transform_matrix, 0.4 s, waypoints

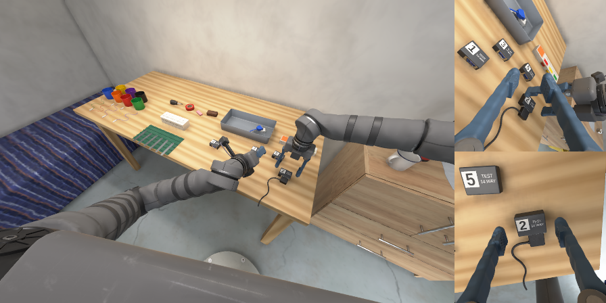R 523 -184 859, 0 0 -100, -36 -93 0, 78. L 501 -32 957, 80 -36 -48, 7 -74 67, 35. Camera 96 14 1423, 64 12 -76, 18 -98 0
right matrix: 0.933 -0.361 0.000 0.523 -0.361 -0.933 -0.003 -0.184 0.001 0.002 -1.000 0.859; gripper: 0.078
left matrix: 0.602 0.070 0.795 0.501 0.567 -0.739 -0.365 -0.032 0.562 0.670 -0.485 0.957; gripper: 0.035

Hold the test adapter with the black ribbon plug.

right matrix: 0.933 -0.360 -0.002 0.523 -0.360 -0.933 -0.003 -0.185 -0.001 0.004 -1.000 0.818
left matrix: 0.603 0.070 0.795 0.501 0.567 -0.739 -0.365 -0.031 0.562 0.670 -0.485 0.957
